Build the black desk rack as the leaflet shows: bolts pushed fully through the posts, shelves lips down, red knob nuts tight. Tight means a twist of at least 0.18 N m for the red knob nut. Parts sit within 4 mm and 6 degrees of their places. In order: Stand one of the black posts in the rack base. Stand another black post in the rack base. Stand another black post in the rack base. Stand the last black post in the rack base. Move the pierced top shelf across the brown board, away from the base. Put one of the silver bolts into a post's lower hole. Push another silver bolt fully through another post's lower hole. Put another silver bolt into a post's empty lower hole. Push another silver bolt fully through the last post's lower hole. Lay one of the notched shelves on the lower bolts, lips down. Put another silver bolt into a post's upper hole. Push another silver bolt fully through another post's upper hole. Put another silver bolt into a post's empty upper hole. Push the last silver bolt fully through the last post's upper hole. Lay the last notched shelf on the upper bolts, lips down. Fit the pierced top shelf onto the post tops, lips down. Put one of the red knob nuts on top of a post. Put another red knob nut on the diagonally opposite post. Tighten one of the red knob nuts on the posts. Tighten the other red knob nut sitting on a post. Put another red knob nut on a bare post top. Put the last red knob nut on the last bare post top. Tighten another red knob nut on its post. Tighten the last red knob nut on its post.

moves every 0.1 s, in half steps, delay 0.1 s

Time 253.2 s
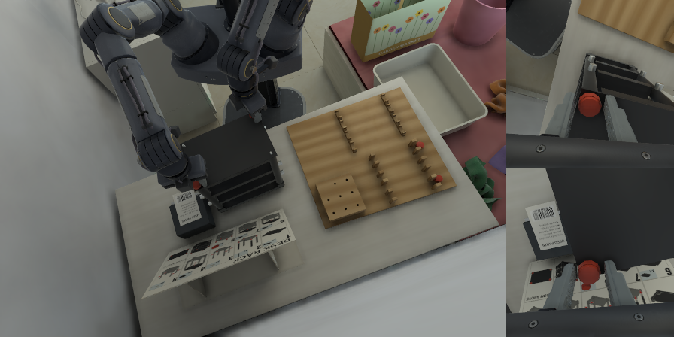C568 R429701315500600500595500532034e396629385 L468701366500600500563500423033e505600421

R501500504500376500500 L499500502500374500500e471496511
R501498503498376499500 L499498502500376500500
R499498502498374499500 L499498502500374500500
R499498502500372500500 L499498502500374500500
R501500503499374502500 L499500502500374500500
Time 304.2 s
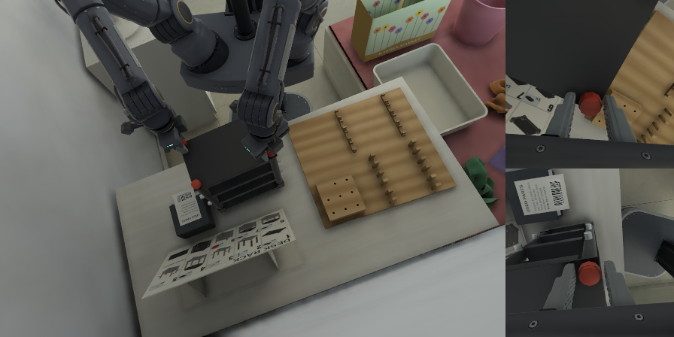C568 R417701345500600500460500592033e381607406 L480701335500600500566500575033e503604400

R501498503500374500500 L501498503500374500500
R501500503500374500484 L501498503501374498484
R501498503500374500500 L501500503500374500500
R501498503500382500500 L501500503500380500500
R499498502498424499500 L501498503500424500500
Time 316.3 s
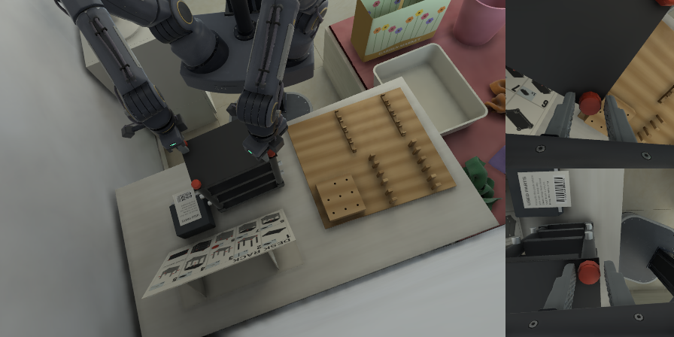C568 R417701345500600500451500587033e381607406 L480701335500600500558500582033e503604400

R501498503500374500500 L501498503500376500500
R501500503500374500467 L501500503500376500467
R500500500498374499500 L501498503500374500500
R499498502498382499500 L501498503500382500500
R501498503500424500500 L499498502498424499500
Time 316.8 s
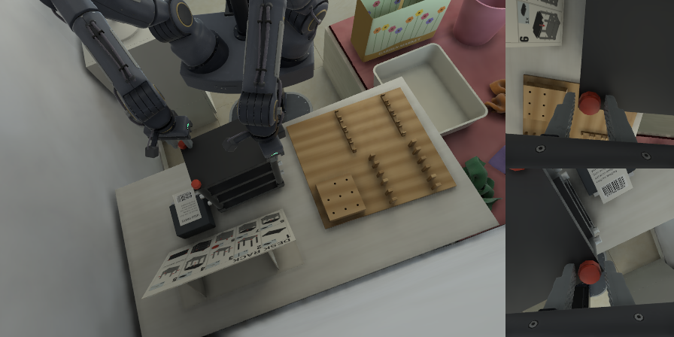C568 R417701345500600500400500495029e376610404 L480700335500600501453499588030e493604403

R501498503502468501500 L499500502498468499500
hold
hold
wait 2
R501498503500550500500 L501500503500550500500
R501498503500600500500 L501500503500600500500
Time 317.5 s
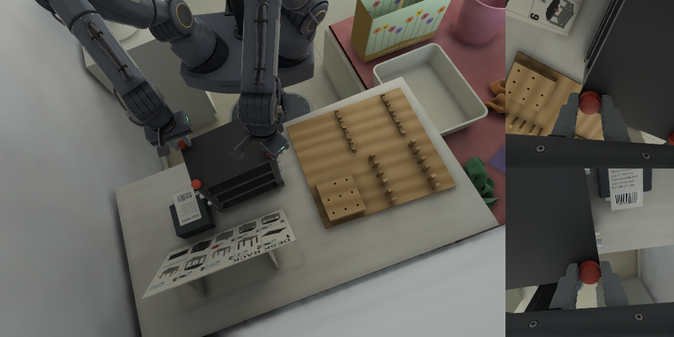C568 R417701345500600500404500471025e375611404 L480700335500600500433500574025e490605404

R501498503500622500500 L501500503500622500500
R501498503500624500500 L501500503500624500500
R501498503500626500500 L501500503500626500500
R501498503500624500500 L501500503499624502500
R501498503500624500500 L501500503499624502500
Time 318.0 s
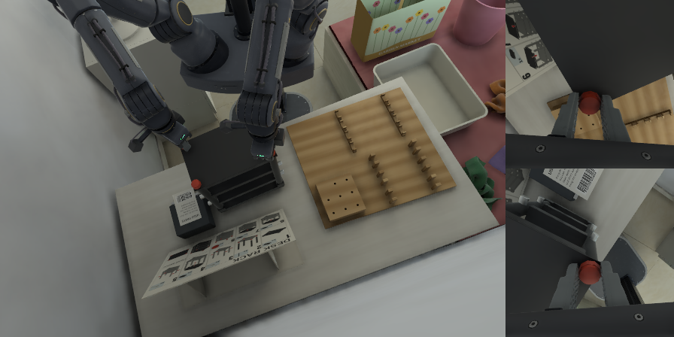C568 R417701345500600500425500566025e379608405 L480700335500600500529500596025e499604401

R501498503500626500500 L501500503500626500500
R501498503500626500500 L501500503500624500500
R501498503500628500500 L501500503499626502500
R501498503500624500500 L501498503499624502500
R501498503500624500500 L501498503500624500500
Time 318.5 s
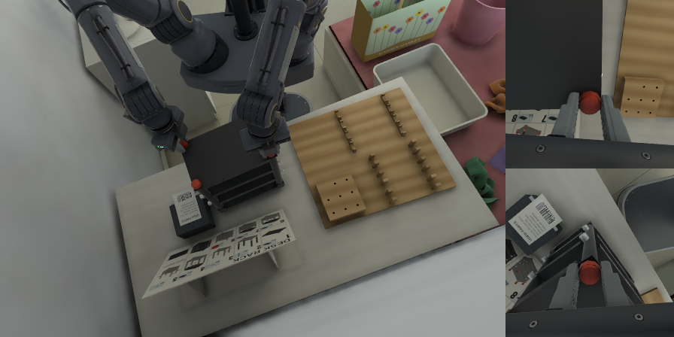C568 R417701345500600500528500596025e385606407 L480700335500600500599500516025e509605398

R501498503500624500500 L501498503500624500500
R501498503500626500500 L501498503500626500500
R501498503500626500500 L501498503500626500500
R501498503500624500500 L501498503500624500500
R501498503500626500500 L501498503500626500500
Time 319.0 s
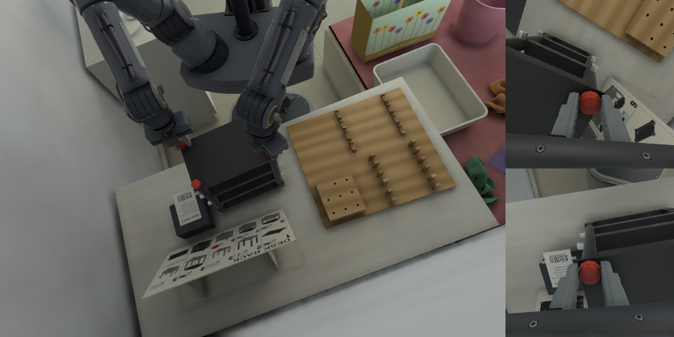C568 R417701345500600500598500518025e390604409 L480701335500600500558500418025e516607396

R501498503500626500500 L501498503500626500500
R499498502500628500500 L499498502500628500500
R499498502500626500500 L499500502500626500500
R499498502500628500500 L499500502500626500500e517512489
R499498502500620500500 L501500503500620500500
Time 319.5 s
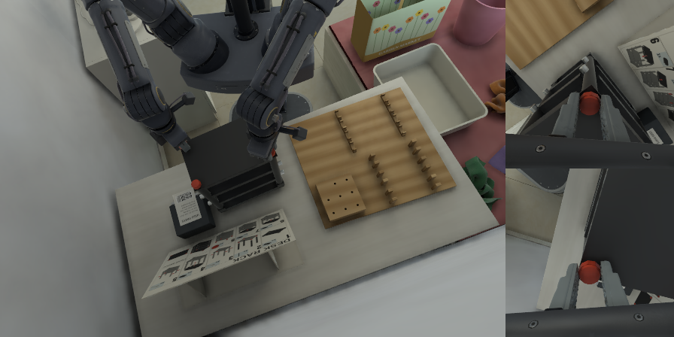C568 R417701345500600500560500420026e396602410 L480700335500600500452500412024e522610393

R499498502500578500500 L499500502500578500500
R501498503500532500500 L501498503500532500500
hold
hold
R499498502500550500500 L499500504500550500500
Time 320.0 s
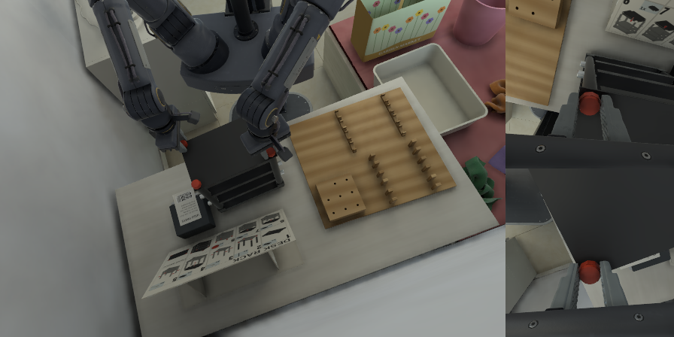C568 R417701345500600500507500400024e400602410 L480700335500600500412500452024e525612392

R499498502500600500500 L499500504500600500500
R501498503500628500500 L501500503500624500500
R501498503500618500500 L502498501500618500500
R499498502500576500500 L499498502500578500500
R499498504500534500500
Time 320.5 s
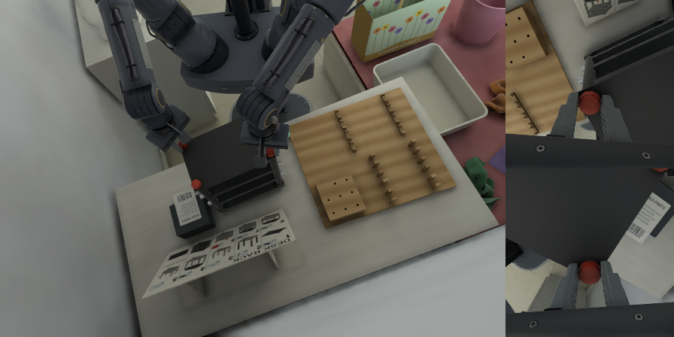C568 R417701345500600500436500423025e406601411 L480700335500600500403500525026e529614390

hold
hold
hold
L501500503
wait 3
R499498504500526500500 L501500503500500500500
R499498504500550500500
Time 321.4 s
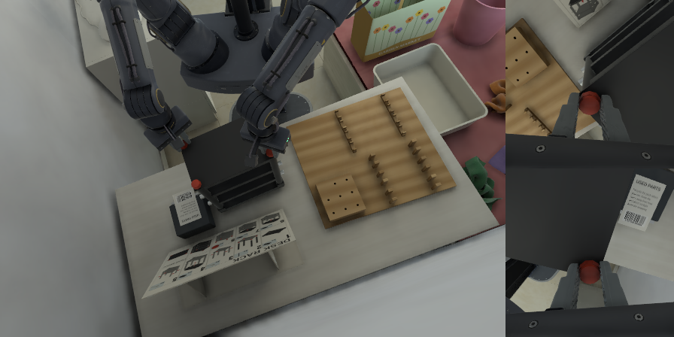C568 R417701345500600500425500433024e407601412 L480700335500600500408500539024e530615390

R500500504500564500500e534500500
R501500503502562501500e549502501
R499498502500540500500
R500498500499516502500
hold
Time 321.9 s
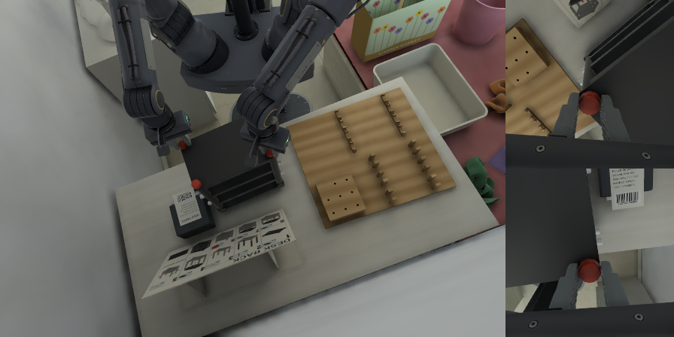C568 R417701346500600500404500471025e414601412 L480700335500600500408500539024e530615390

hold
R499498502500500500511 L501498503500500500512
hold
hold
hold
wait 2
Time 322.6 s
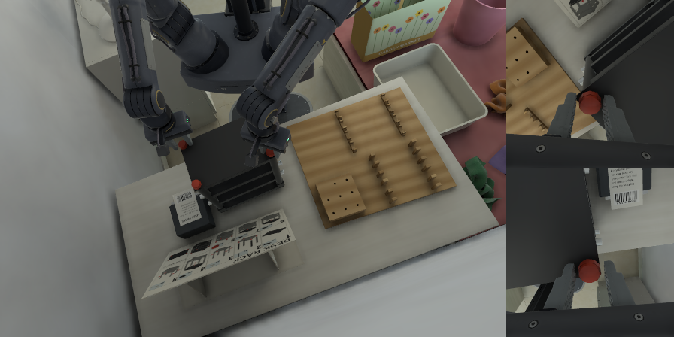C568 R417701345500600500404500472036e414601412 L480700335500600500408500539036e530615390

R499496502 L497496501
R499482502498498499500e510498508 L499482502500498500500
R497466503498494499500e511494517 L500466504500496500500
R485452507497488501500e495490526 L509452516499490502500
R467446514499484504500 L518448528499486504500
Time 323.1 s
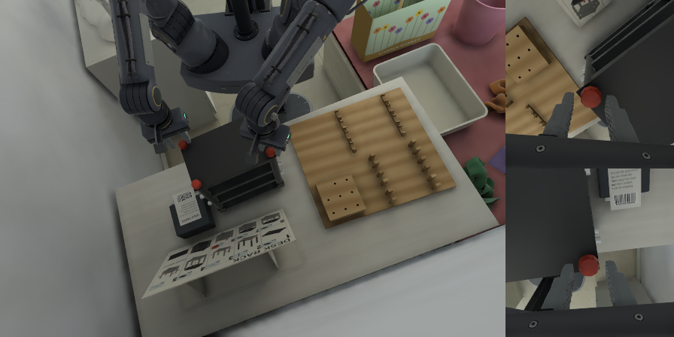C568 R416696346500600500405500469036e415600414 L480696336500600500407500537036e530614391

R451446529499488504500 L537444539
R443450545501498503500 L552446545500498500500
R453458553503510499500 L556454540501508498500
R469466548501518496500 L549466529501516496500
R485482531501514496500 L531482515
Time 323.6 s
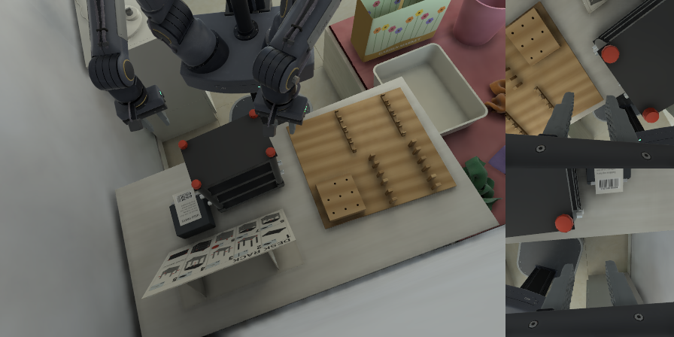C568 R405684355499600499406499467036e404597427 L491683345499600499406499535036e535607406

R495492513
R499498504502502501500
hold
hold
hold
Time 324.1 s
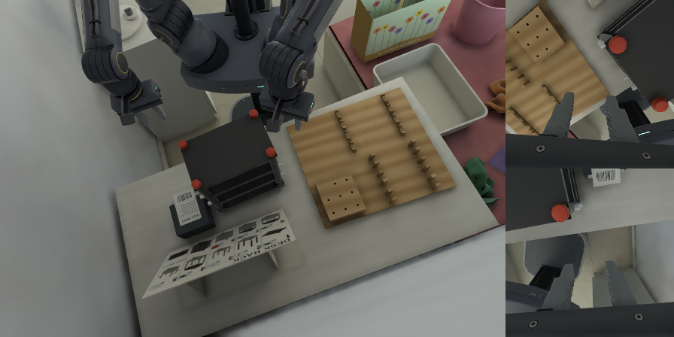C568 R403682357500600500404500472036e400596431 L494682346500600500408500538036e536606409

hold
hold
hold
hold
hold
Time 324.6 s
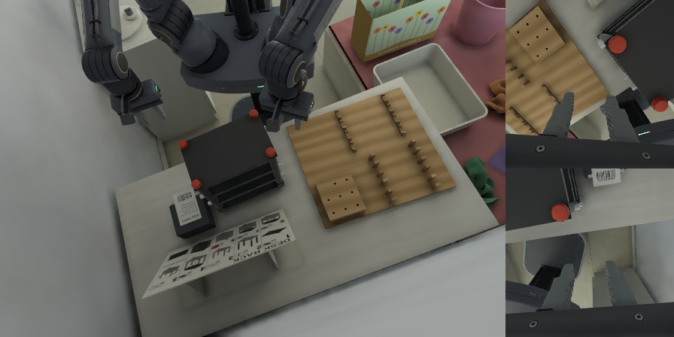C568 R403682357500600500404500472036e400596431 L494682346500600500408500538036e536606410

hold
hold
hold
hold
hold
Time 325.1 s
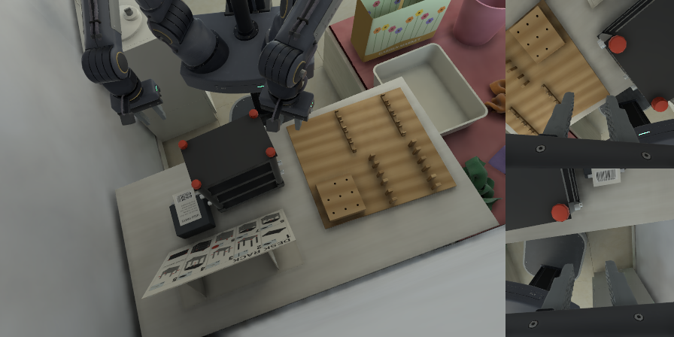C568 R403682357500600500404500472036e400596431 L494682346500600500408500538036e536606410

done
